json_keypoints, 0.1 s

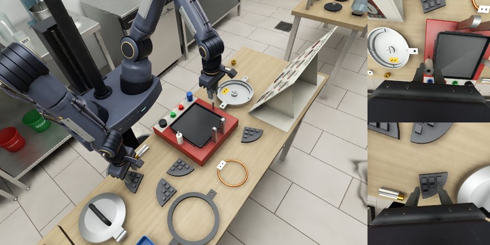R 353 -190 884, 0 1 -100, 37 -93 0, 46. L 428 258 994, 0 0 -100, -2 -100 0, 22. Base. Camera 848 -300 1692, -47 41 -78, 76 64 -12
{"right": {"points": [352.6, -190.7, 1004.5, 340.7, -159.3, 884.6, 365.0, -220.8, 884.3]}, "left": {"points": [428.1, 258.0, 1113.8, 427.7, 236.9, 993.8, 428.7, 279.3, 993.8]}, "base": [0.0, 0.0, 0.000]}

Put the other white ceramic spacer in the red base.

{"right": {"points": [352.7, -190.6, 1004.4, 340.8, -159.2, 884.6, 365.1, -220.8, 884.3]}, "left": {"points": [428.0, 258.0, 1111.2, 428.0, 247.9, 991.2, 428.5, 268.4, 991.2]}}
